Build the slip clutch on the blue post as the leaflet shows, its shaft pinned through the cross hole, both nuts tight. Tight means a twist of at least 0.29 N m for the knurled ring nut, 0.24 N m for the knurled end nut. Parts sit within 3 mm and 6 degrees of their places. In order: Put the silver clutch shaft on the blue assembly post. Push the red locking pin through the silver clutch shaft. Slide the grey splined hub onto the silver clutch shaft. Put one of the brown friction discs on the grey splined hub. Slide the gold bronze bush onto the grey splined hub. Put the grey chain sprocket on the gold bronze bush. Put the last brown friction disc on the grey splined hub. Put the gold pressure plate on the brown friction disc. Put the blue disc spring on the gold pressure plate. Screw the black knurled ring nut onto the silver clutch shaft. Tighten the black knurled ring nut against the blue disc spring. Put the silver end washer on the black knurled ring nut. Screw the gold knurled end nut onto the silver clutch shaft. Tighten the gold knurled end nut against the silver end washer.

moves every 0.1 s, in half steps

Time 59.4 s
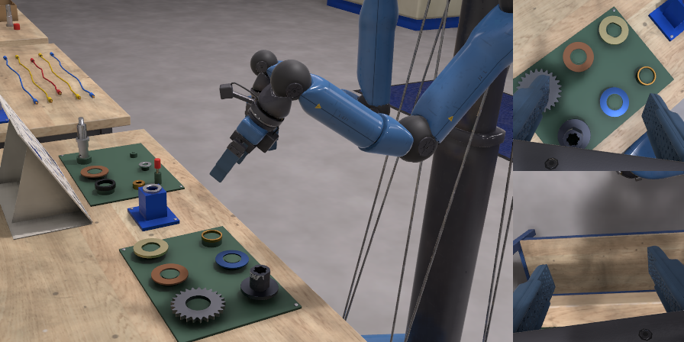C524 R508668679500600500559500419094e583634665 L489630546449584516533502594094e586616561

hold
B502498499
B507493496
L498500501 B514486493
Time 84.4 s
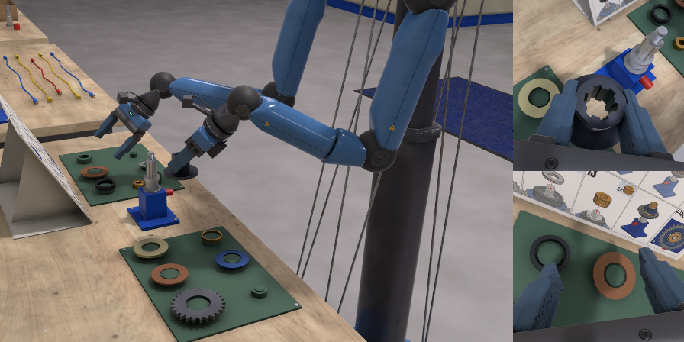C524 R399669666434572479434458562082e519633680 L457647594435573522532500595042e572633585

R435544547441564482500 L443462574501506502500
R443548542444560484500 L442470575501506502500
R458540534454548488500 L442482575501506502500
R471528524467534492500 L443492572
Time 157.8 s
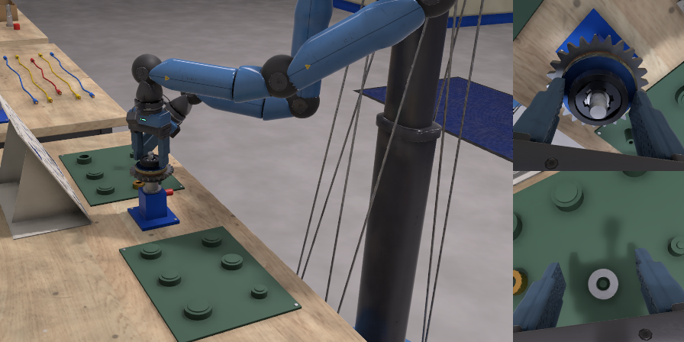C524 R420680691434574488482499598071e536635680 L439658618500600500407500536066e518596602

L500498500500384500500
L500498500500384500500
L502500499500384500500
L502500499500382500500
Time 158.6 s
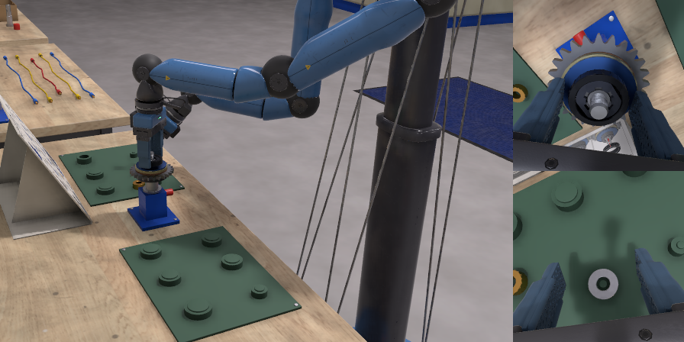C524 R420680691434574488482499598071e536635680 L439658618499600500475500403066e518597602

L500500500500384500500
L502500499502384499500
L502498499502384499500
L500500500500384500500
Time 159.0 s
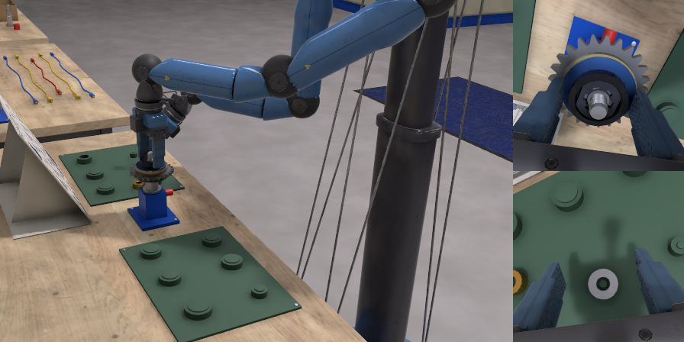C524 R420680691434574488482499598071e536635680 L439658618500600500568500427066e518596602

L500500500500384500500
L501498502500384500500
L500498500500384500500
L500500500500384500500
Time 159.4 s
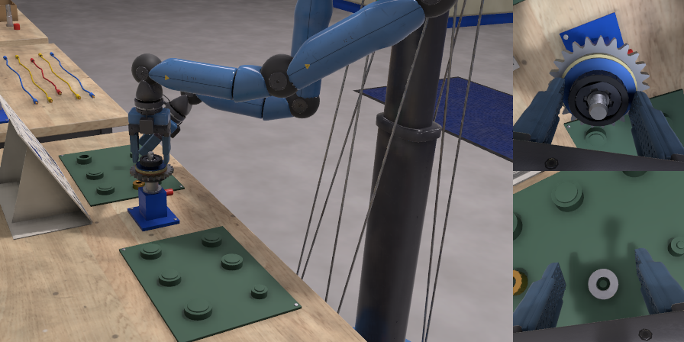C524 R420680691434574488482499598071e536635680 L439658618500600500600500508066e517596602

L500500500500384500500
L500500500500386500460
L500500500500400500460
L502498499500420500460
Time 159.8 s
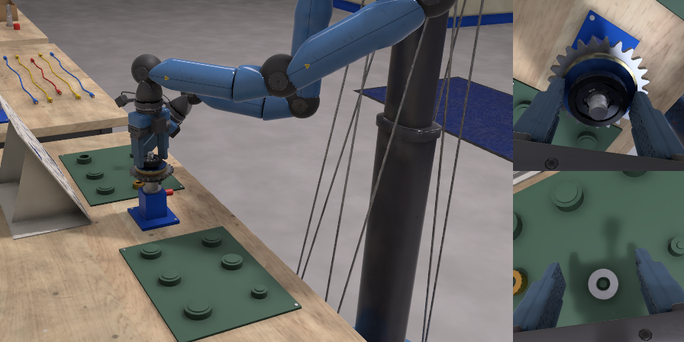C524 R420680691434574488482499598071e536635680 L439658618500600500560500580066e517596602

L502498499500454500500
L500500500500484500460
L500500500500498500490
L500500500500502500490
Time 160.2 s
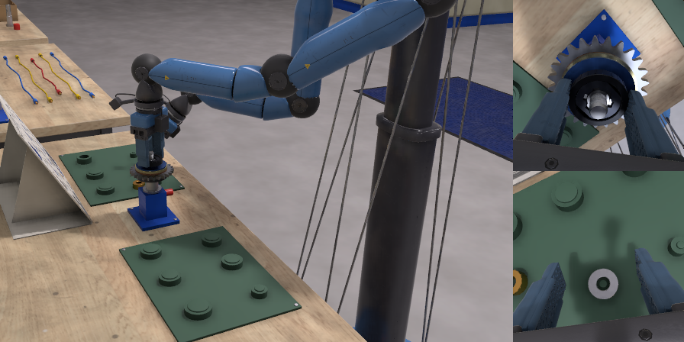C524 R420680691434574488482499598071e536635680 L439658618500600500543500591055e517596602

L500500500500502500490
hold
hold
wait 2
L500500500500550500500
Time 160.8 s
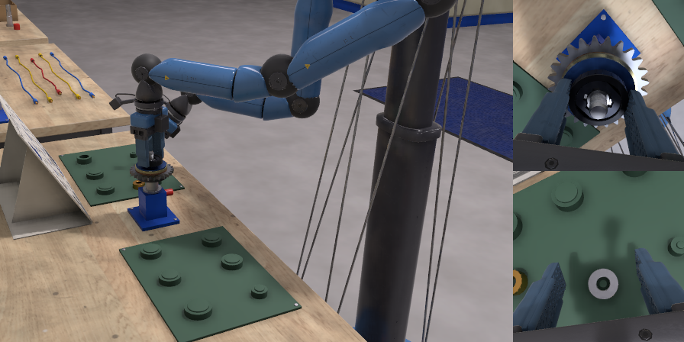C524 R420680691434574488482499598071e536635680 L439658618500600500543499590055e517596602

L500500500500600500500
L500500500500614500500
L500500500500614500500
L500500500500616500500
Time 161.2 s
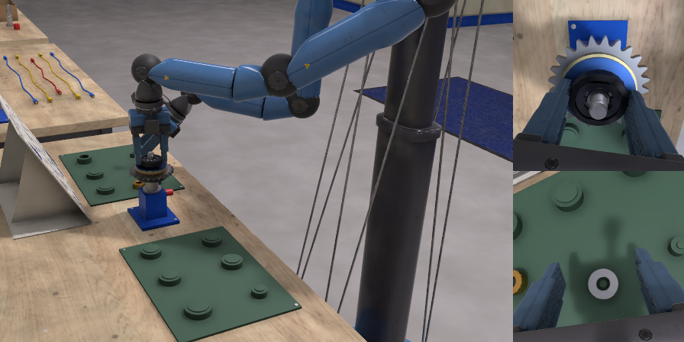C524 R420680691434574488482499598071e536635680 L439658618501600500598499519055e517596602

L500500500500616500500
L500500500500616500500
L500500500501616502500
L500500500501618502500
